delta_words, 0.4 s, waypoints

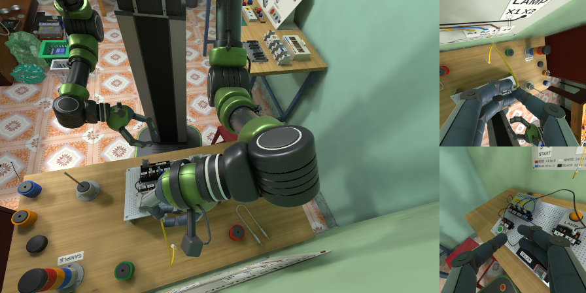R -152 607 371, 82 45 -35, -44 13 -89, 16, tips 0 -17 145, 12 16 147, -12 16 146. L -48 384 80, -39 91 -13, -92 -39 5, 0, tips 0 6 145, 12 -9 145, -12 -1 143. Base. Camera 801, 12 86 51, 99 -13 0

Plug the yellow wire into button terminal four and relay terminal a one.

R right 0 tipaway 0 close 1t500500500i500499499m500499500 L right 3 up 4 away 4 open 1t500489495i500519490m500505497 B500500500
